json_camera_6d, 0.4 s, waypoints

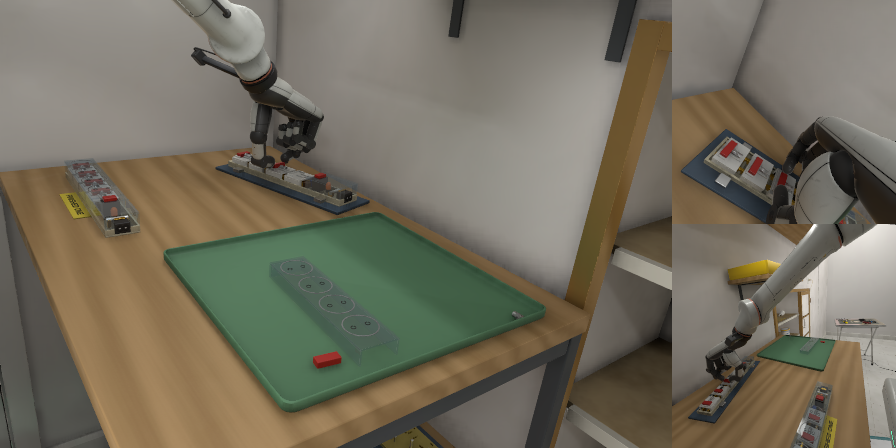R -113 -115 1115, -9 90 43, 64 -28 71, 10, tips 25 44 155, 25 87 157, 9 64 89, -15 61 79, -31 60 72. Camera 365, 8 -92 -38
{"arm": {"position": [-0.113, -0.115, 1.115], "rotation": [-0.761, -0.337, 0.554, 0.643, -0.278, 0.714], "gripper": 0.010, "thumb": [0.025, 0.044, 0.155], "index": [0.025, 0.087, 0.157], "middle": [0.009, 0.064, 0.089], "ring": [-0.015, 0.061, 0.079], "little": [-0.031, 0.060, 0.072]}}

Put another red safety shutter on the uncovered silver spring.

{"arm": {"position": [-0.112, -0.116, 1.115], "rotation": [-0.761, -0.337, 0.553, 0.642, -0.277, 0.715], "gripper": 0.014, "thumb": [0.025, 0.041, 0.155], "index": [0.025, 0.089, 0.157], "middle": [0.009, 0.064, 0.089], "ring": [-0.014, 0.061, 0.079], "little": [-0.030, 0.059, 0.073]}}
